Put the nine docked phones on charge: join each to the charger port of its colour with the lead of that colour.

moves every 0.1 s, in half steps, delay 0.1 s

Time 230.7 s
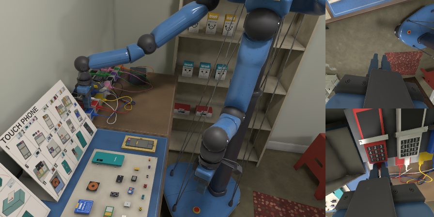C533 R419675512501600501511499599010e489597540 L549669387500600500549500587013e583635454

R484498500499500506500
R496498501499500504500
R500498500500500502500
R504498501
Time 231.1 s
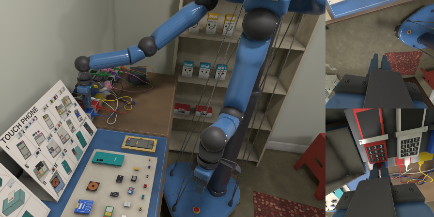C533 R419675512500600500511500599010e491600541 L547669387500600500549500587013e583635454

hold
hold
R502498500500500500510
hold
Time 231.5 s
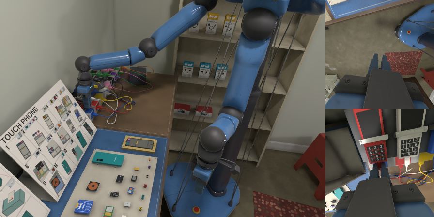C533 R419675512499600500511500599010e492602541 L547669387500600500549500587013e582635454

hold
hold
hold
hold
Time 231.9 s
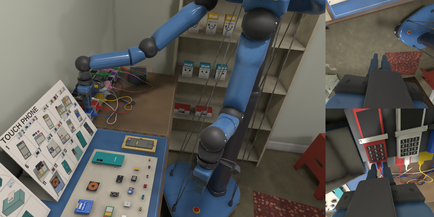C533 R419675512500600500511500599020e492602541 L547669387500600500549500587013e583635454

R502498500500500500509
R510486500
R524474501
R549476511
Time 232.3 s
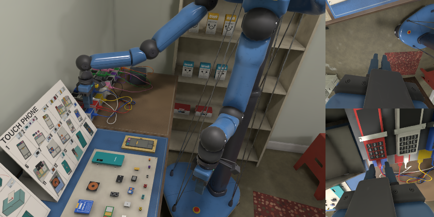C533 R420673512500600500511500599029e493604542 L547670387500600500549500587013e583635454

R573482523
R593490531
R604496538
R606498540
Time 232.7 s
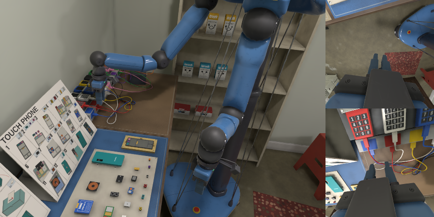C533 R438669517499600500511500599029e508618547 L547669387500600500549500587013e583635454

R606498540
R600498537
R593498533
R570500526
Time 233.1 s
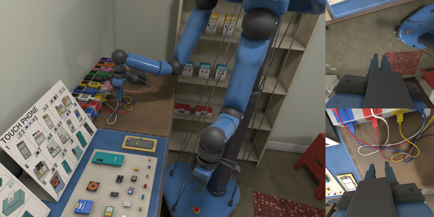C533 R460668526499600500511500599029e529630556 L547669387500600500549500587013e583635454

R545504516
R523504509
R507502504
hold
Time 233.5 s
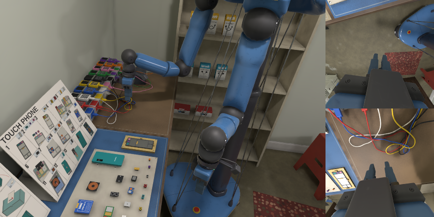C533 R469669529499600500511500599029e539633560 L547669387500600500549500587013e583635454

hold
hold
hold
hold
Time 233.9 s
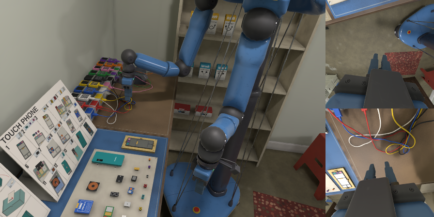C533 R469669529500600500511500599029e539633560 L547669387500600500549500587013e583635454

hold
hold
hold
hold
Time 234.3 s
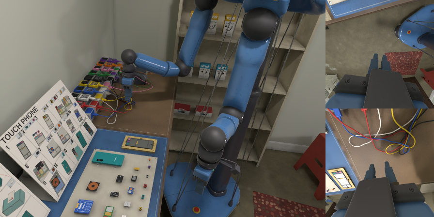C533 R469669529500600500511500599029e539633560 L547669387500600500549500587013e583635454

hold
hold
hold
hold
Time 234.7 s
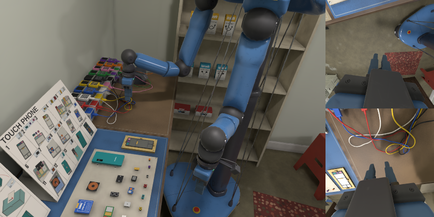C533 R469669529500600500511500599029e539633560 L547669387500600500549500587013e583635454

done
